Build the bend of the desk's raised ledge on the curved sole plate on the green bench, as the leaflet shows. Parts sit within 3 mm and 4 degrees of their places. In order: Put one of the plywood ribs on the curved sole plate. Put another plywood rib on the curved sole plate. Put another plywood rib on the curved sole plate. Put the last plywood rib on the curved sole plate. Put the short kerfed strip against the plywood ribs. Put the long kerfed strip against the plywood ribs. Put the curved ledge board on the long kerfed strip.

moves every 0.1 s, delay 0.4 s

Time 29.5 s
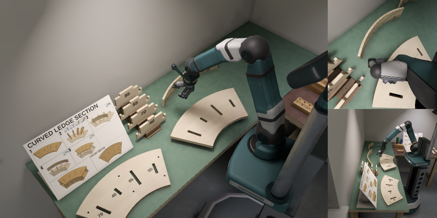C548 R510789518447578468557561555000t555548569i519531583m506536572e570673471

R468512479498504497500i501502496
R478509486499503498500i500502496
R487507492
R494505496
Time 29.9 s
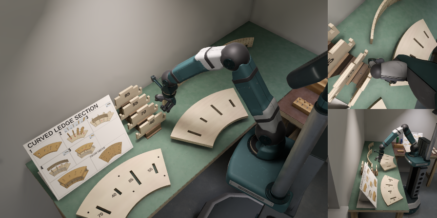C548 R489797505448579468565561544000t555548569i519533577m506536572e556681470

hold
R499500500
hold
hold
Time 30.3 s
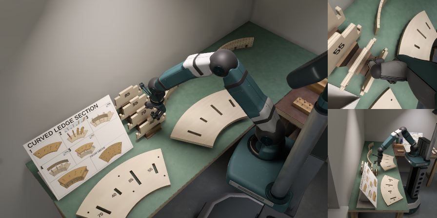C548 R481801499449580469569560541000t555548569i520535572m506536572e550684470

R501501500
R501506499
R500513499
R499520499
R499523500
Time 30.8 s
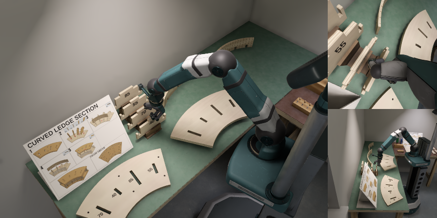C548 R481801499448580469568560541000t555548569i520535572m506536572e550685470

R500520501
R499513501
R500506501
R500502500
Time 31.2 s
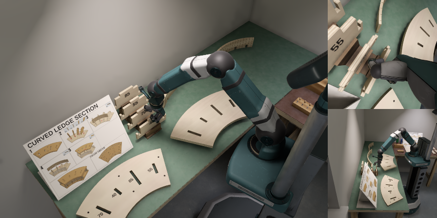C548 R481807499448580469568560541000t555548569i520535572m506536572e547688471

hold
R500500500
Rt497499503
Rt496498504
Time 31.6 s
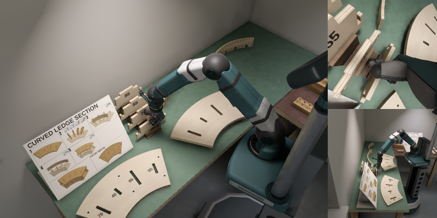C548 R480812499448580469568560541000t555548569i520535572m506536572e546690472

Rt496498504
Rt495498504
Rt495499503
Rt495499503
Rt495499503
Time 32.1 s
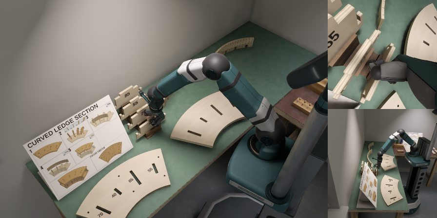C548 R480812499448580469568560541000t552547572i520535572m506536572e546690472

Rt494499503
Rt494500502
Rt494500501
Rt494500501
